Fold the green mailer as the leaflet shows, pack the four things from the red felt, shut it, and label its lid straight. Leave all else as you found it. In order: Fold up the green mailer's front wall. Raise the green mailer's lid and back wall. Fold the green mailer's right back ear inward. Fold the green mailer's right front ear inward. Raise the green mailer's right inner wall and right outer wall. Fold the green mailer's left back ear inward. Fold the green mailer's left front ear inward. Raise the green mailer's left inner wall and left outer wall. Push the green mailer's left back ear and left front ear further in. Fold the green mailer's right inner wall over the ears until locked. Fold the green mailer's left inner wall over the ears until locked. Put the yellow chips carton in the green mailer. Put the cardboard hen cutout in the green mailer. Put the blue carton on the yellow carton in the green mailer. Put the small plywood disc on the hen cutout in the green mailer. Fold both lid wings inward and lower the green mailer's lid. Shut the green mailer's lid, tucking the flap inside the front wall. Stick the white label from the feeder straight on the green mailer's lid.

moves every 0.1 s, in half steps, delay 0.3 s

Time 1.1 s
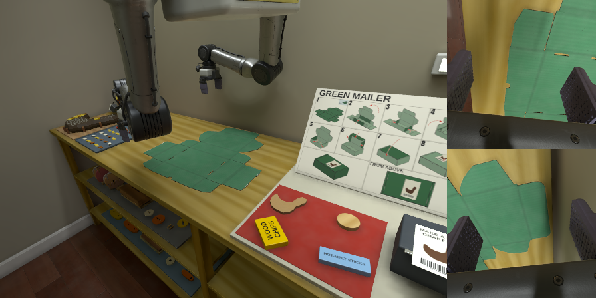C528 R481572547500600500564500577094e543542497 L412590457500600500564500577094e451549386

hold
R500494500 L500494500
R500480500e500482500 L500480500e500482500
R500464500e500464500 L500464500e500464500
R500454500e500454500 L498454501e500454500
R500454500e500456500 L500454500e500456500
R500460500e500458500 L500460500e500458500
R500474500e501466497 L500474500e500466500
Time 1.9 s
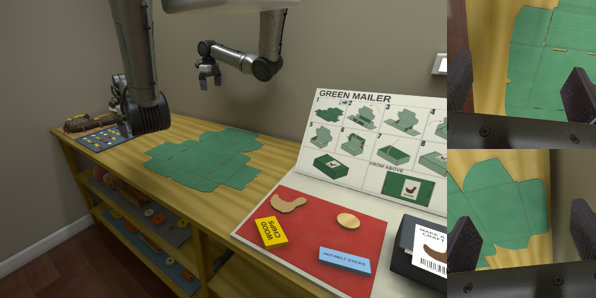C528 R481565547500600500564500577094e543536497 L412583457500600500564500577094e451543386

hold
hold
hold
hold
hold
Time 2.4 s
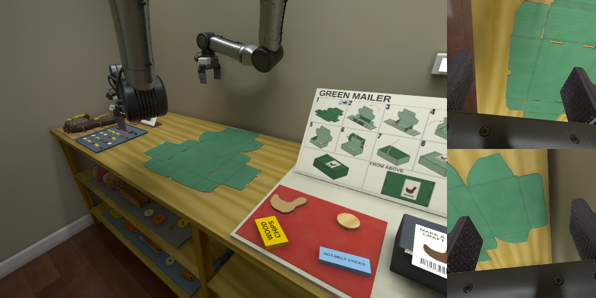C528 R481560547500600500564500577094e543530497 L412578457500600500564500577094e451536386

R508500483 L515498487
R519500460 L533496470
R534504426 L562494446
R546504401 L583490429
R554504384 L598490416
R557504377 L604490410
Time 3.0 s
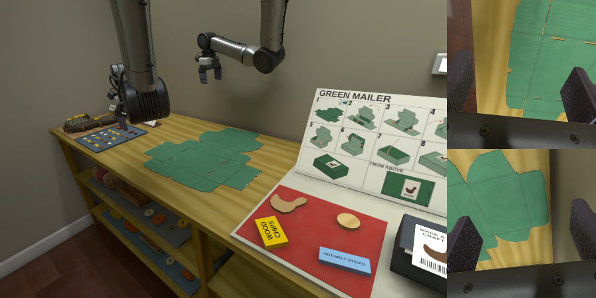C528 R484559542500600500564500577094e549532492 L416577453500600500564500577094e457538379

R557504374 L602488409
R557504374 L604488410
R558504376 L604488410
R557504374 L604488410
R557504374 L604488410
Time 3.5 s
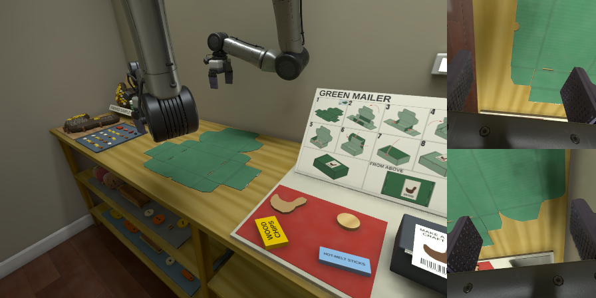C528 R499560511500600500564500577094e569534468 L442574431500600500564500577094e478538355

R557504374 L604488410e563448394
R557504377 L602488411e556440394
R557504374 L602488409e553430396
R558504376 L604488410e548420400
R557504374 L604486410e541412404
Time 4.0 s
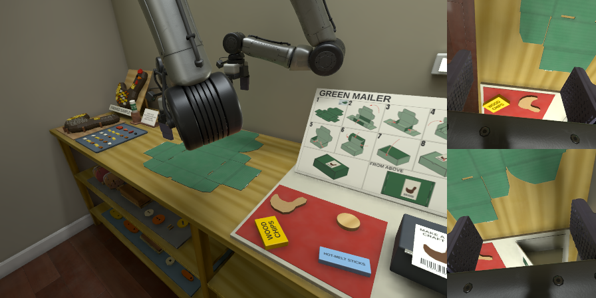C528 R514561478500600500564500577094e591524443 L470570408500600500564500577094e496526327

R555504375 L604486410e531408411
R557504377 L603488413e492424414
R558504376e562404477 L603488413e447448422
R555504375e565426531 L599488414e423470436
R557502377e555452557 L593490420e426484456
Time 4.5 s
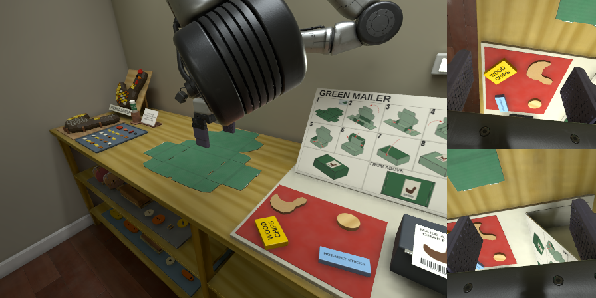C528 R528562449500600500564500577094e606505424 L495567387500600500564500577094e506508307

R557504377e539472558 L578492430e442494474
R556504382e524492556 L553494450e462500487
R552504392e510510551 L530496473e479502495
R540504420e500520536 L512500489e492504498
R526504446e496518522
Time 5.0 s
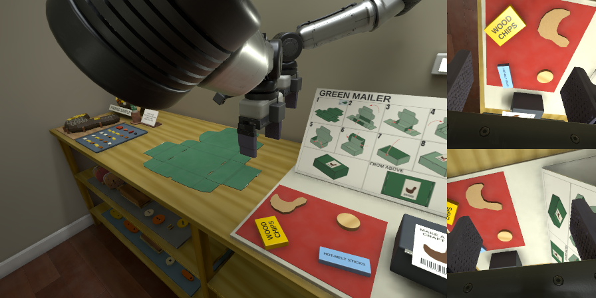C528 R546563413500600500564500577094e621487431 L522564365500600500564500577094e489500292

R512504475e496512512
hold
hold
hold
hold
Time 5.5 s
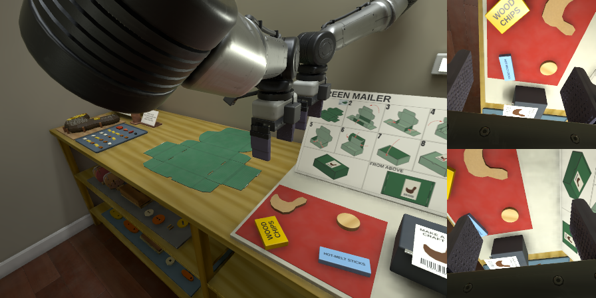C528 R554563397500600500564500577094e620490436 L525563362500600500564500577094e488500291

hold
B500500498
B502500494
B504500487
B506500479
B508500471
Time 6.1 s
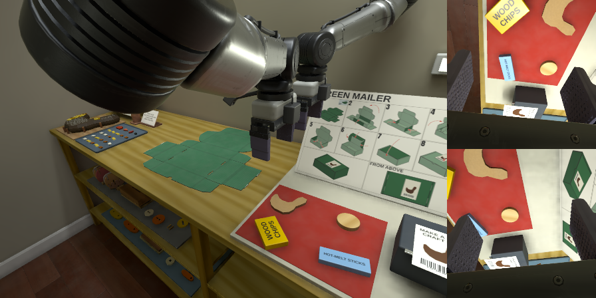C528 R553563397500600500564500577094e620490436 L525563362500600500564500577094e488500291

B510500464
B512501457
B515501451
B517502446
B519503440
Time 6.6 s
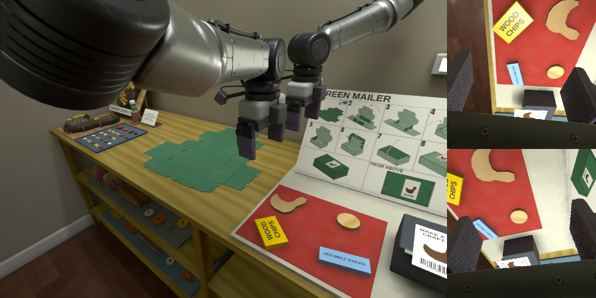C528 R549563395500600500573500569094e620490426 L516563364500600500572500569094e471500298

B521504435
B523505430
B524507425
B525509422
B526511419
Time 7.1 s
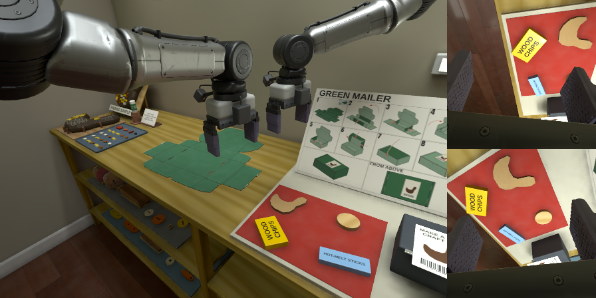C528 R537563393500600500586500551094e613490407 L499563370500600500586500551094e440500315

B527513416
B527515415
B527517414
B526519414
B524521414
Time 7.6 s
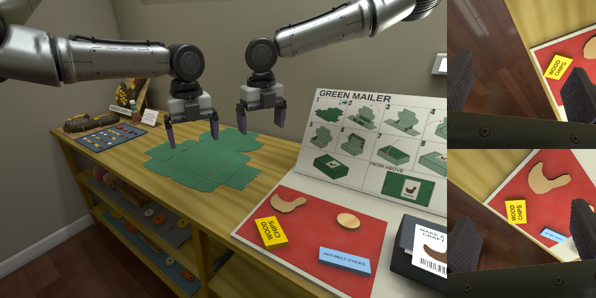C528 R518563392500600500597500523094e595490383 L474563381500600500597500523094e402500347

B522522414
B520522416
B518523418
B516523421
B514522424
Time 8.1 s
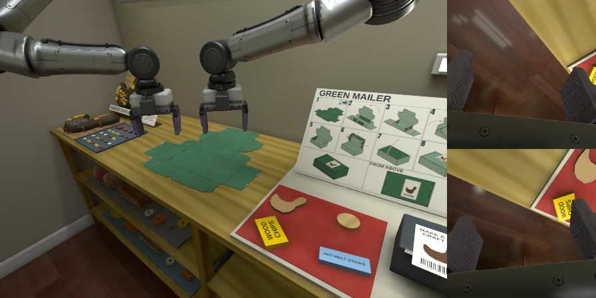C528 R496563394500600500600500495094e570490366 L451563396500600500600500495094e375500380

B512521428
B510520432
B507519438
B506517442
B505515448
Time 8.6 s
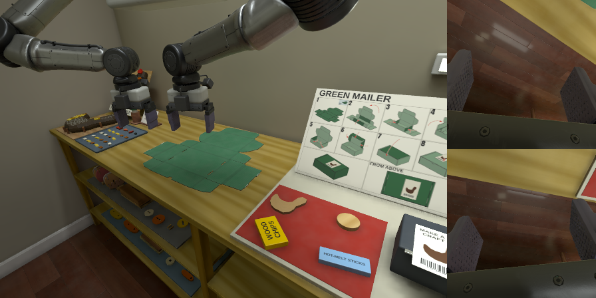C528 R472563400500600500594500465094e531490349 L430563415500600500594500465094e351500427

B503513454
B502511462
B502509469
B501507475
B501505482
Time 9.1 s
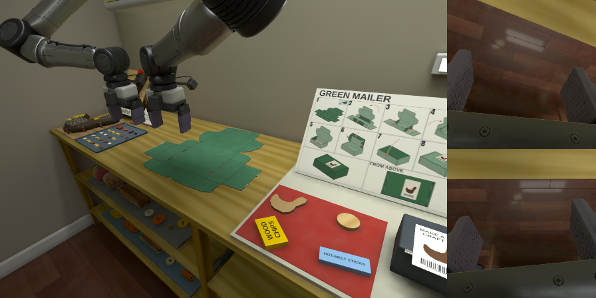C528 R458563404500600500586500448094e506490344 L419563427500600500586500448094e344500453

B501503490
hold
hold
hold
hold
